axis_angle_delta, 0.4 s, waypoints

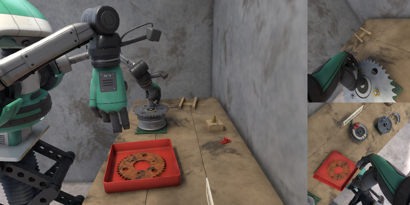R 449 -311 1058, 0 65 -76, -1 -76 -65, 39, tips 16 19 124, 24 74 125, 6 73 125, -10 40 66, -22 39 60. L 568 145 911, 1 0 -100, -47 -88 -1, 10, tips 17 -29 106, 18 -65 108, 6 -43 74, -10 -40 66, -21 -39 59. Base. Camera 496 -802 1249, 6 95 -32, 99 -9 -7

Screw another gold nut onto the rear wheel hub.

right position: 0.0 0.0 0.1; rotation: 0.68 -0.65 0.32 0.1; gripper: 3.9; thumb: 0.0 0.0 0.0; index: 0.0 0.0 0.0; middle: 0.0 0.0 0.0; ring: 0.0 0.0 -0.1; little: 0.1 0.0 0.0
left position: -0.1 -0.2 -0.1; rotation: 0.00 0.01 1.00 45.2; gripper: 1.0; thumb: 0.0 0.0 0.0; index: -0.1 0.0 0.0; middle: 0.0 -0.1 -0.1; ring: 0.0 0.0 0.0; little: 0.0 0.0 0.0
base: 0.0 0.0 0.0
